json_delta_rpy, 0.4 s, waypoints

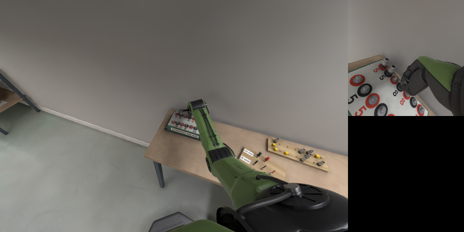R 661 -299 95, 7 -3 -100, 94 -32 8, 6, tips 15 36 123, 24 56 124, 6 58 124, -10 43 56. Base. Head -17 49. Camera 116 -19 756, 64 -20 -75, -30 -96 0

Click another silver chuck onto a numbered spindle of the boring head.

{"arm": {"position": {"x": 9.3, "y": -4.4, "z": 7.8}, "rotation": {"roll": 0.4, "pitch": 1.4, "yaw": -0.5}, "grip": 0.00, "thumb": {"thumb_x": 3.9, "thumb_y": 29.9, "thumb_z": -13.4}, "index": {"index_x": -2.7, "index_y": -12.9, "index_z": -5.6}, "middle": {"middle_x": -0.7, "middle_y": -14.8, "middle_z": -6.7}, "ring": {"ring_x": 0.0, "ring_y": -0.2, "ring_z": 0.1}}, "base": {"forward": 0.1, "left": 0.0, "turn_left": 0.0}, "head": {"pan": 0.2, "tilt": 0.0}}
